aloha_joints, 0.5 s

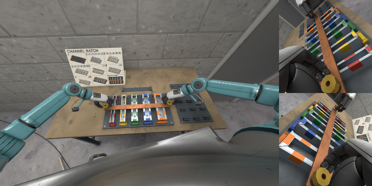R joints 34 73 -63 107 95 -37 -51, 354 -295 80, -1 0 -100, 40 92 -1, 39, tips 15 19 124, 21 73 125, 4 74 125. L joints 48 35 -61 84 85 -63 -58, 444 126 81, 0 1 -100, 0 100 1, 39, tips 15 -19 124, 21 -74 125, 4 -73 125. Torso joints 400. Base. Head -15 55. Camera 109 -19 639, 55 -15 -82, -26 -97 0
[0.837, 0.610, -1.064, 1.469, 1.478, -1.099, -1.008, 0.41, 0.015, -0.019, 0.124, 0.021, -0.074, 0.125, 0.004, -0.073, 0.125, 0.592, 1.270, -1.103, 1.871, 1.658, -0.651, -0.883, 0.41, 0.015, 0.019, 0.124, 0.021, 0.073, 0.125, 0.004, 0.074, 0.125, 0.400, 0.000, 0.000, 0.000, -0.261, 0.961]

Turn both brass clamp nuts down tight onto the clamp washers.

[0.584, 0.654, -0.942, 1.849, 0.623, -1.018, 0.284, 0.41, 0.015, -0.019, 0.124, 0.021, -0.074, 0.125, 0.004, -0.073, 0.125, 0.823, 1.006, -1.147, 1.545, 1.823, -1.363, -1.772, 0.41, 0.015, 0.019, 0.124, 0.021, 0.073, 0.125, 0.004, 0.074, 0.125, 0.398, 0.000, 0.000, 0.000, -0.261, 0.961]
